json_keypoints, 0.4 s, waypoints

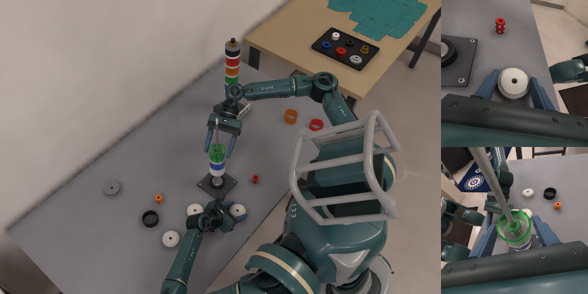R 470 -41 200, -28 77 -58, 94 35 0, 67. L 336 8 16, -14 -81 -57, -99 17 0, 57. Base. Camera -38 552 1239, 39 -47 -79, -77 -64 0
{"right": {"points": [503.5, -132.9, 269.4, 428.7, -56.0, 200.1, 510.6, -25.8, 200.3]}, "left": {"points": [353.2, 104.8, 84.8, 298.3, 14.4, 16.2, 374.3, 1.2, 16.2]}, "base": [0.0, 0.0, 0.000]}

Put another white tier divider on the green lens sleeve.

{"right": {"points": [514.0, -181.7, 269.0, 440.6, -103.6, 199.6, 523.0, -74.8, 199.9]}, "left": {"points": [361.1, 105.6, 145.3, 309.6, 14.6, 76.7, 378.7, 2.6, 76.6]}, "base": [0.0, -0.1, 0.000]}
